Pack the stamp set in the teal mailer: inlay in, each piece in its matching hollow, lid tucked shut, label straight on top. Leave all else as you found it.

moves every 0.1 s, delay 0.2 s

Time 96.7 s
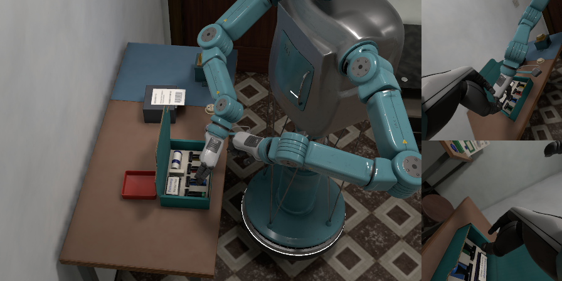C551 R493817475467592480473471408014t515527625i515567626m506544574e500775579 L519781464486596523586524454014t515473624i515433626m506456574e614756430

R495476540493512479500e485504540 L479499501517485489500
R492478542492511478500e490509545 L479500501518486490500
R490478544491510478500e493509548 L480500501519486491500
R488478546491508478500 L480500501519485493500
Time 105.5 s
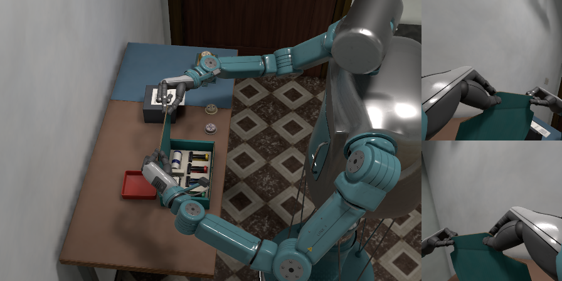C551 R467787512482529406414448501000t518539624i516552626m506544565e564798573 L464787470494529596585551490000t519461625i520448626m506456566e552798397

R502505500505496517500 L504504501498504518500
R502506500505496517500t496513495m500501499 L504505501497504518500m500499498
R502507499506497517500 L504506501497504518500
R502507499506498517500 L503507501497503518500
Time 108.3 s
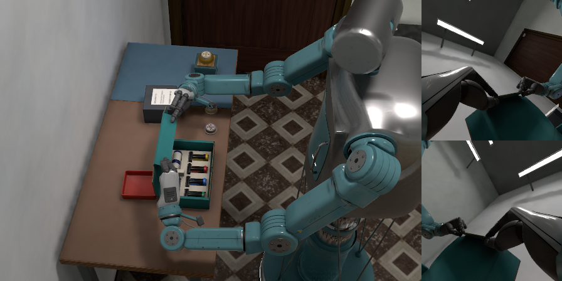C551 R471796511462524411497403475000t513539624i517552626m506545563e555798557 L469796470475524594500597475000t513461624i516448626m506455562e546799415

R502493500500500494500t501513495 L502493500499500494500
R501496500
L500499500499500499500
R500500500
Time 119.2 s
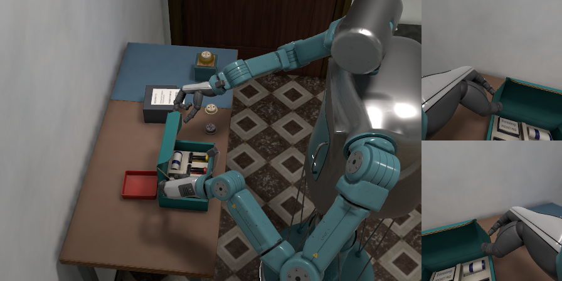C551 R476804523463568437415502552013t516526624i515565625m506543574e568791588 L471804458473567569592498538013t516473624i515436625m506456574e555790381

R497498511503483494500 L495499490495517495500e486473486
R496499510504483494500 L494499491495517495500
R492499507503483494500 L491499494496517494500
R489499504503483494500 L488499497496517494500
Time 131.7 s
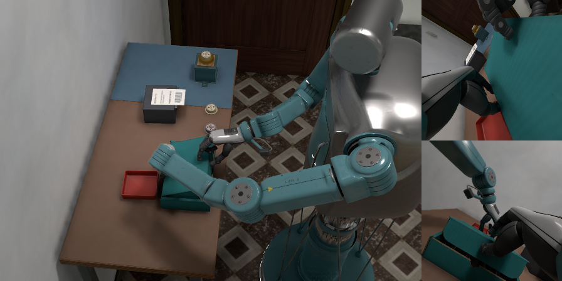C551 R497817488448581472415448506017t516524624i515567625m506544573e585812557 L463831489479598501497501400015t514474624i515432626m506456574e523769421

R496503501500500502500t498504499 Li500501500
R498505501500500503500
R500508501501501505500t498506500 Li500501499
R500510501501501507500 Lt505499500
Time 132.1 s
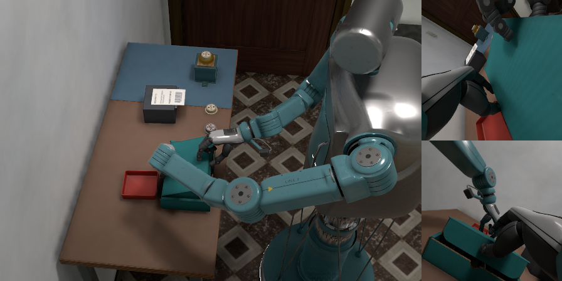C551 R496817488447580472416446505016t516524624i515567625m506544574e585812557 L463831489478598501497501400015t515474624i515432626m506456574e523769421

R501511501501500508500
R500511501501500508500t498506499
R500510501501501507500t498507499 Li499500500
R499508501501501506500
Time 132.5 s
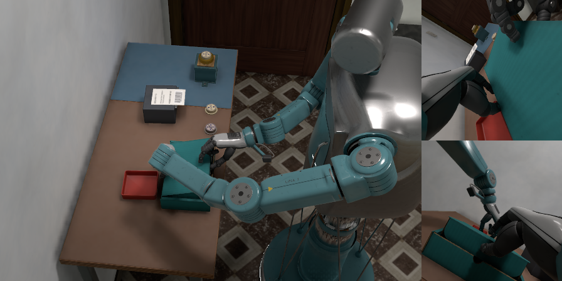C551 R498821488439574472422438505016t515525625i515567625m506544574e591813557 L463832489478598501497501400014t515474624i516433625m506456574e523769421

R498506501500500500500
R497503501499500492500
R496501501499501487500t498504499
R496500501499501484500
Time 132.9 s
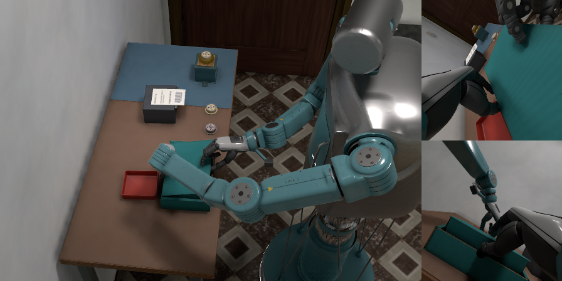C551 R498823488440575472421438505013t515527624i515567625m506544574e592814557 L463832489478598501497501400014t515474624i515433625m506456574e523769421

R497501501499500482500e477496500 Lt506499500
R498502500499500481500t498503500
R498503500499500482500
R498504500499500482500
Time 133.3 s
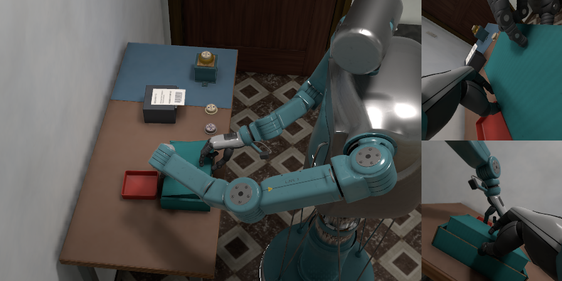C551 R498824488460587471409460506014t514527624i515568625m506544574e584812556 L463832490479598501497501400014t515474624i515433625m506456574e523769421

R499506500499500484500e482494497
R500509500499500488500t501503499e486494501
R501510500500499492500t501502499e490495503
R501510500500500494500t502502499i500500501e491496504
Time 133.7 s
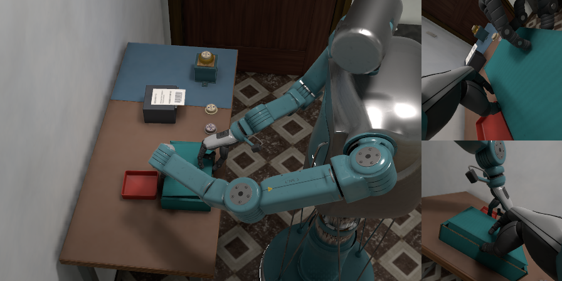C551 R499826488479593470402480507013t513528625i515567625m506544574e577810555 L463832489479598501497501400015t516474624i515433625m506456574e523769421

R501510500500500495500e493498503 Lt504499500
Rt502501500e497499501
R501507499i499500501
R501501499t501500500
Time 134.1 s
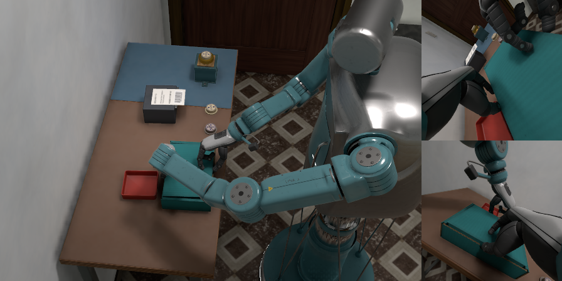C551 R499826488482594469402483507012t514528624i516567625m506544574e574809556 L463831489478598501497501400015t516474624i515433625m506456574e523769421

R501496499t501500500i499500500 Lt504498500
R500491500t500498500
R500490500
Lt501499500
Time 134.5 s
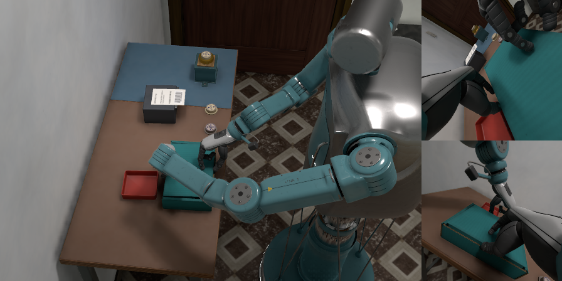C551 R499824488484594470401485506013t515528624i515567626m506544574e573809556 L463832490479598501497501400014t518473624i515433625m506456574e523769421

hold
R500499500 Lt499500500
hold
R496500500 Lt498500500
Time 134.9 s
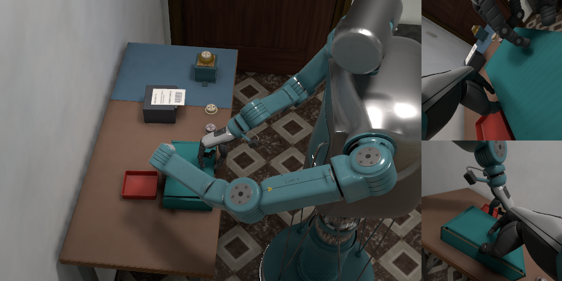C551 R499823488485594470401486506014t515526624i515567626m506544574e572808556 L463832490479598501497501400014t518473624i515433625m506456574e523769421

R489501501
R486503502
R489505502 Lt499501500
R494507501
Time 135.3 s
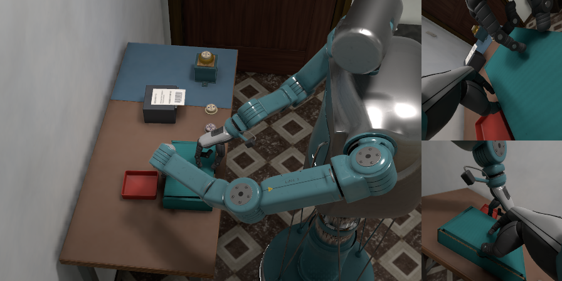C551 R495823488485594470401486506014t515526624i515567626m506544574e570807555 L463832490479598501497501400013t516473624i515433625m506456574e523769421

R497508500
R499511500
R499514501
R499515501
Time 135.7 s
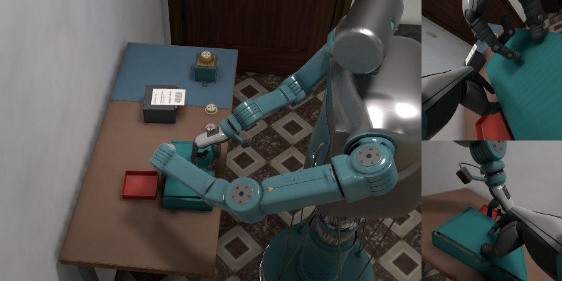C551 R494824488484594469401485506015t515525624i515567626m506544574e570807555 L463832490479598501497501400014t515474624i515433625m506456574e523769421

Rt499501501
R498515500
hold
Rt498501501
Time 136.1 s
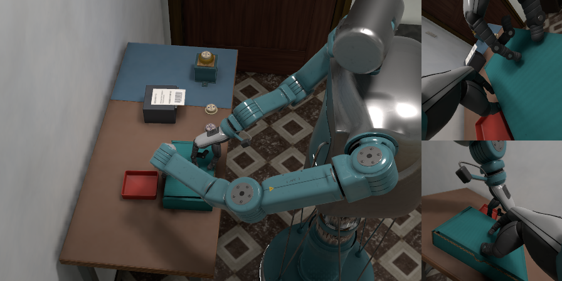C551 R494824489485594469401486506015t516526624i515567626m506544574e570807555 L464832490479598501497501400014t515474624i515433625m506456574e523769421

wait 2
R500512499502501501500
R501506499502501503500t497501501
R504501499502500506500
R507496499503500509500
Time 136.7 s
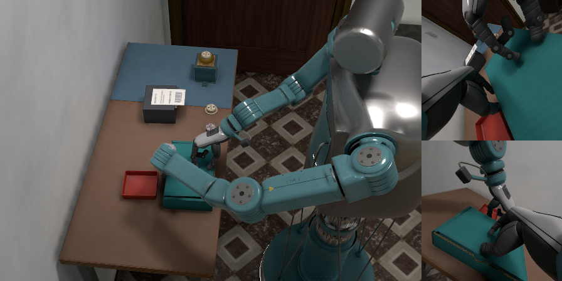C551 R494824488484594470401486506014t516527625i515567626m506544574e570807555 L463832490479598501497501400014t515474624i515433625m506456574e523769421

R514495499503501512500t498499500
R520497499503501515500e523507508
R519502498504501516500t501499499
R513508498503501514500
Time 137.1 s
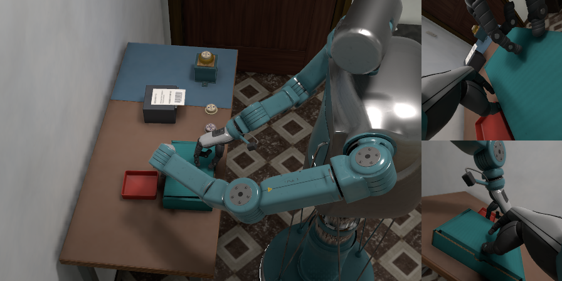C551 R498822488471592473404472506013t513527625i515567626m506544574e577810557 L463832490479598501497501400014t515474624i515433625m506456574e523769421

R506512499502501511500
R502513500502500508500
R500510500502500505500t501500500
hold
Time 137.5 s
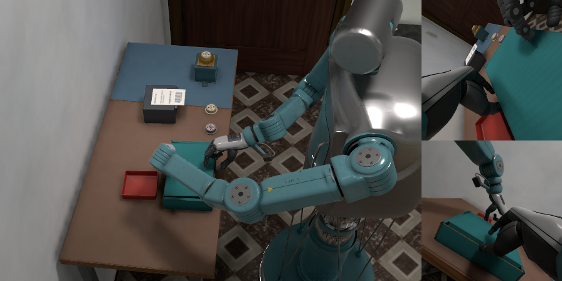C551 R502825488454586478411454506014t514527624i515567626m506544574e585812558 L463832490479598501497501400014t515474624i515433625m506456574e523769421

hold
hold
R498501500500500501500
R497501500500500502500
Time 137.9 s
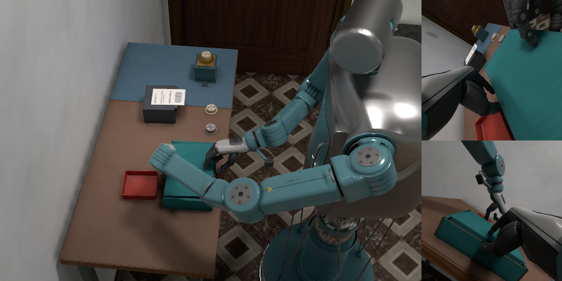C551 R502827488451585479413451505014t515526624i515567626m506544574e586812558 L463832490479598501497501400014t515474624i515433625m506456574e523769421

R497501500500500506500 L501500500
R499500500500500510500
R500500500501500513500 L501500500
R501500500501500515500e510502501 L502501500
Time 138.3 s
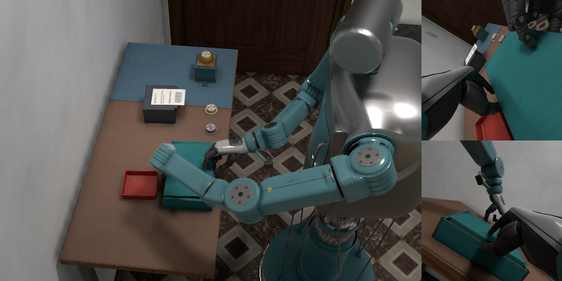C551 R500827488444580479417444505015t515526625i515567626m506544574e587813558 L463832490479598501497501400014t515474624i515433625m506456574e523769421

R501500500501500516500 Le499497498
R500501500501500514500 L502501500
R498501500501500511500t500504499 Lt502500500
R497502500501500507500 L503501500t503500500i501500500
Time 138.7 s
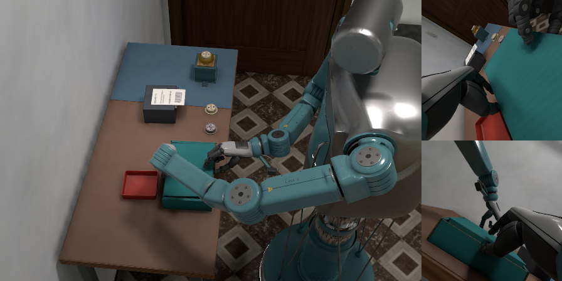C551 R501826488429567480431428504017t515523625i515567626m506544574e592813559 L463832490478598501497501400014t513474624i515433625m506456574e523768420

Rt500506499
R496501501 L503501501t504500500
Rt500507499 Lt505500500
hold
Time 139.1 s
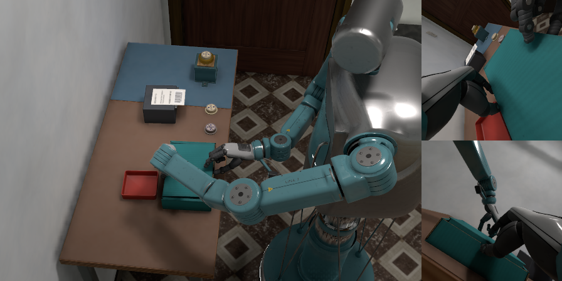C551 R501826488425563480435424503017t515523625i515567626m506544574e592813559 L463832489478598501497501400014t513474624i515433625m506456574e523768420

Rt500508499
Rt500509499 Lt506500501
Li501500501
R497500502500501496500t500510499 L502501501
R498500502499501490500 L501501501t506500500
R497499501499500485500t500509498 Lt506500500i500501500
R496498500499500484500 L501501501
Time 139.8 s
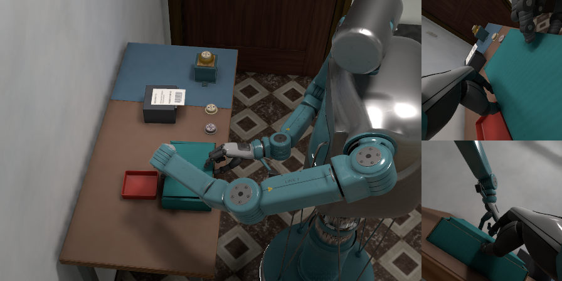C551 R501827488430569480429429504014t515526625i515567626m506544574e592813558 L463831489479598501497501400015t515474625i516432626m506456574e523768420

R495498500499500488500 Li500501499
R495498500499500493500
R496498500500500502500 Lt503499499
R497498500501500511500t501506499e503501502 L502501501
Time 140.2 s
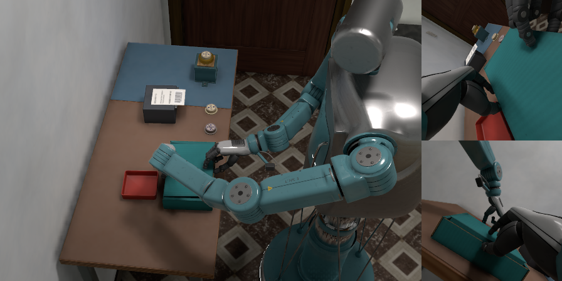C551 R501827488443580479418443505013t514527624i515567626m506544574e589813557 L463831489479598501497501400015t516475625i516433625m506456574e523768420

R498498500501500515500 L503501501i499499500
R498498501501500516500 L504501500
R498498501501500516500 L505501500t503499500
R497498500501500515500t502511498 Lt502495499i501504499m500500499
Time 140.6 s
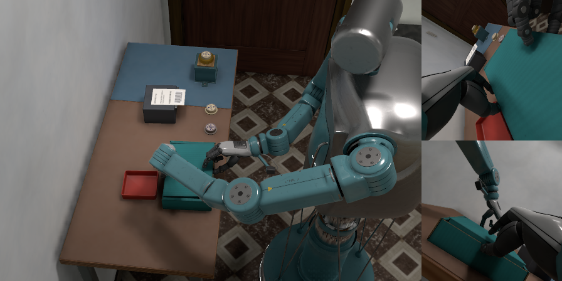C551 R500826488430569480429429504018t515523625i515567626m506544574e592814558 L463831489478598501497501400015t515474624i515433625m506456574e522768420

R495499500501500511500t502513497 L506501502t502491498i502509498m500500497
R493499501500500507500t501514497 Lt503489498i502511498
R493498502t500515497 L507502502t504491498m500500497
Rt499516496 Lt504493499i501507498m500500497
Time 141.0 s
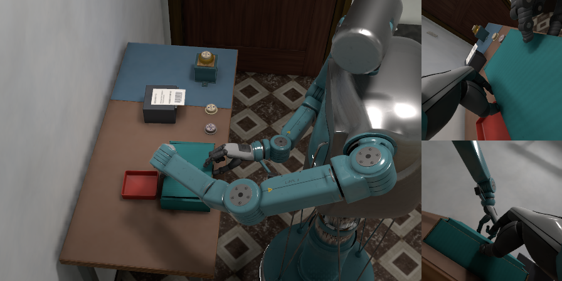C551 R500826487422558479440420503019t517521625i515567626m506544574e593814558 L463831489478598502498501400011t512471623i515435625m506456572e523768419

Rt498517496 L506502501t504496500i501505499m500500497
Rt498518496 Lt505498500i501503499m500500497
Rt497519496 Lt504500501i500501500m500500497
R496498500500503500500t497520495 L504502501t504501501i500501500m500500499
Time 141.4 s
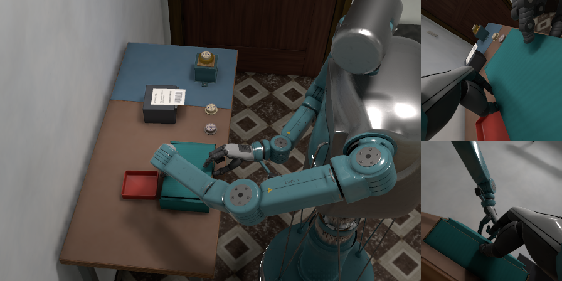C551 R500826487422558479440420503019t518521625i515567626m506544574e593814558 L463831489478598501498501400010t511470623i515435625m507456568e523768419

R499499498500504498500t497521495 L503502501i500501500m500501501
R501498499500503495500 L502502501m500501503
R502497501500502493500t498515496 L501502501t505501500i501501500
R500496501499501494500t499511497 Lm500500503
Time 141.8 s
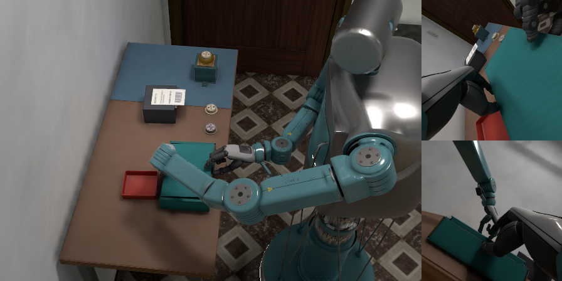C551 R502826486424562481436423505009t515532623i515567626m506544574e595814555 L463831489478598501498501400011t511471624i515434625m507457568e522768420

R498496500499500496500t499506498 L502501501t503501500
R495497501500500497500t500502499 Lm500500502
R492497501500500497500t501500500
R491498501t501500500 Li500499500
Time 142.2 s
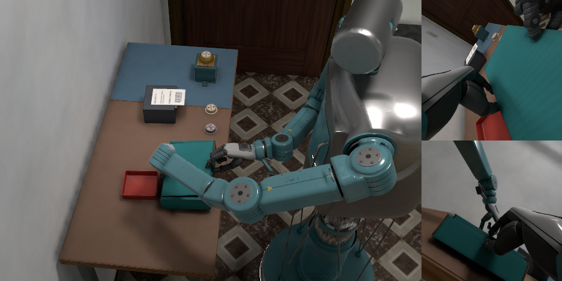C551 R502825486429568481430428506005t513535622i515567626m506544574e595814555 L463831490479598501497501400011t513472624i515434625m507457571e522768421

R490498502t501501500 Lm500500501
R492496502t500502500
R494492502 Lt503501501
R495490501t500506499
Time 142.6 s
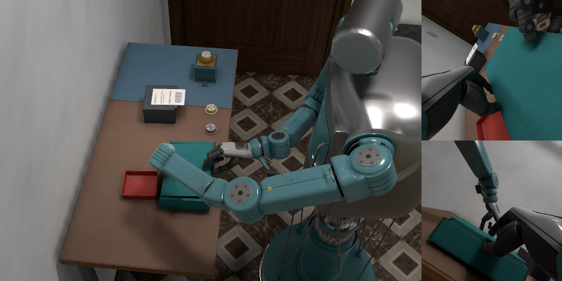C551 R500824487430569481429430506015t515525624i515567626m506544574e593814554 L463831490478598501497501400012t512472624i515433625m507457572e522768421

R496489501t501508498
R496489501t501509498
R496491501t501510498
R496494501
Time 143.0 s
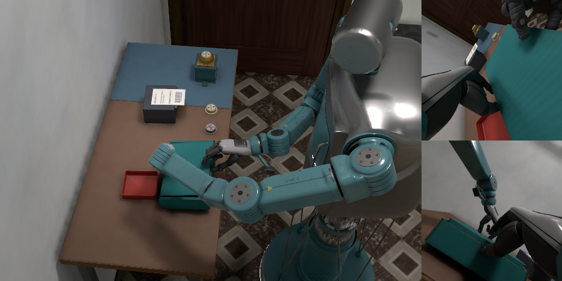C551 R499821486430569481429430506017t515524625i515567626m506544574e592814554 L463831490478598501497501400012t511472624i515433625m507457572e522768421

Rt500510498
Rt500511498
hold
R497500502t500512497
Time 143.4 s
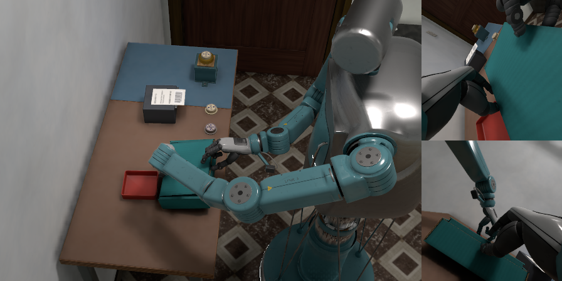C551 R499819486430569481429430506016t515524625i515567626m506544574e592814554 L463831490478598501497501400012t511472624i515433625m507457572e522768421

R497503502
R498507501
R498510501
R497511502t499510498
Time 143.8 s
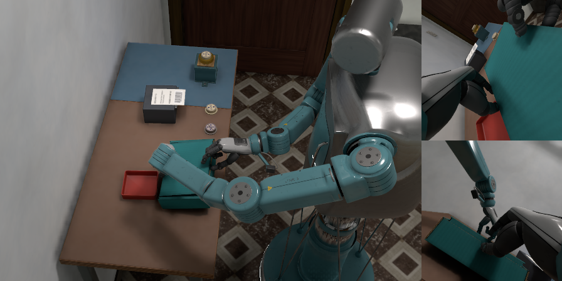C551 R499821486430569481429430506014t516527624i515567626m506544574e592814554 L463831490478598501497501400012t511472624i515433625m507457572e522768421

R496511502e498499502
R496509502e497499502
R497507501t499510498
R498505501
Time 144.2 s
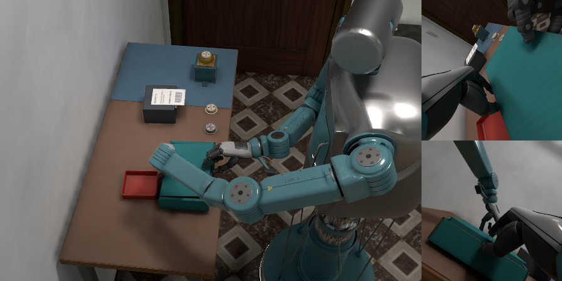C551 R500825487430569481429430506014t515526624i515567626m506544574e593814554 L463831490478598501497501400012t511472624i515433625m507457572e522768421

R500502501500500499500 L502502500
R503501501500500497500 L500502501
R505499500499501493500t499507499
R505498500499501490500t499503500 L500501500
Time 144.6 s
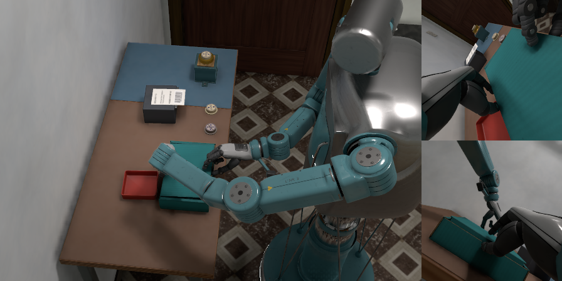C551 R501827487432571481427431506009t515532623i515567626m506544574e594814555 L463831490479598501497501400012t512472624i515433625m507457572e522768421

R502497500499500487500t500496501 L500501500
R498496501499500485500t501493501
R495496500499500485500t501493501
R494496500499500488500
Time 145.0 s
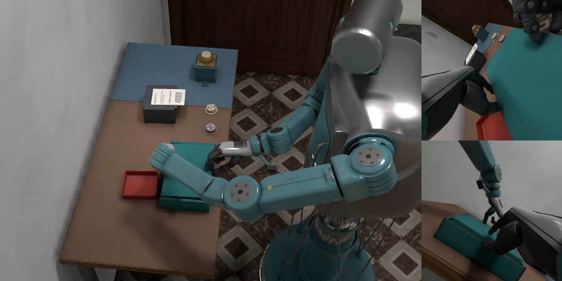C551 R502826487446582480416446507009t515531624i515567626m506544574e591814553 L462831490479598501497501400012t513472624i515433625m507457572e522768422

R496498500499500493500
hold
Rt500499500
hold
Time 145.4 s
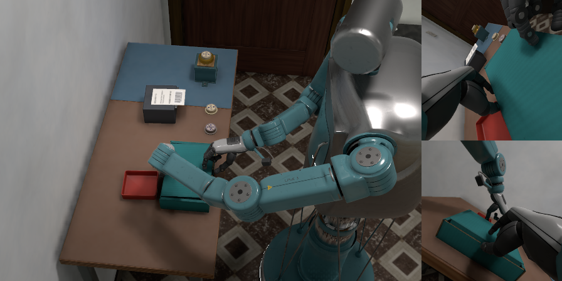C551 R501825487455587479410456508013t515527624i515567626m506544574e587814551 L462831490479598501497501400012t513472624i515433625m507457572e522768422

R499500500
R496500501
R493500501e492498502
R493499501500500502500 L501502500
R495499501501500504500
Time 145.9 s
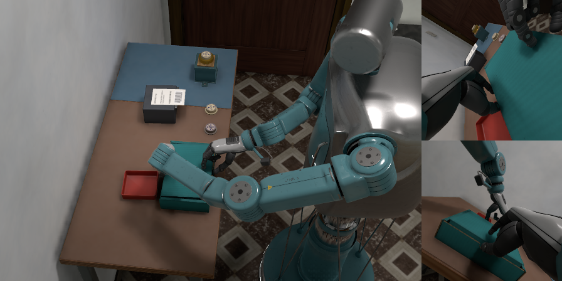C551 R499825487455587479411456508014t515527624i515567626m506544574e586813552 L462831490479598501497501400012t513472624i515433625m507457572e522768422

R497496501501500507500 L501502500
R499494501501500510500
R500492500501500512500t500504500
R501491500501500512500t500506500 L501502500
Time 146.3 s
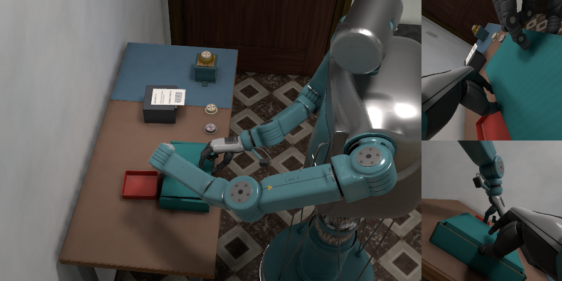C551 R498824487447583480415448507018t515522625i515567626m506544574e587813553 L462832490479598501497501400012t513472624i515433625m507457572e523768422

R500491500501500511500t500507499
R499492500501500509500t500508499
Rt500508498
R498498501t500508498
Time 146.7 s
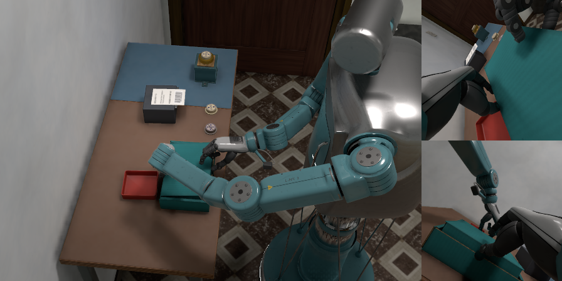C551 R498820487436574481424436506018t515523625i515567626m506544574e590814553 L462832490479598501497501400012t512472624i515433625m507457572e522768422

Rt500509498
hold
R498499500
R497496500 L502502500500500499500
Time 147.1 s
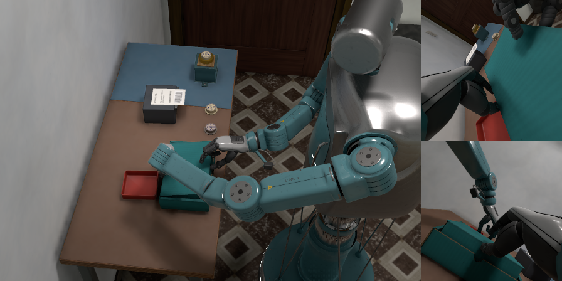C551 R498819487435574481424435506015t516525624i515567626m506544574e590814553 L462832490479598501497501400012t512472624i515433625m507457572e522768422

R496492501500500499500t499507499 L502502500500500498500
R494488501500501498500 L501502500500501498500
R493486501500501498500t499507499 L501502500500501497500
R492485502500500498500 L501502500499500497500
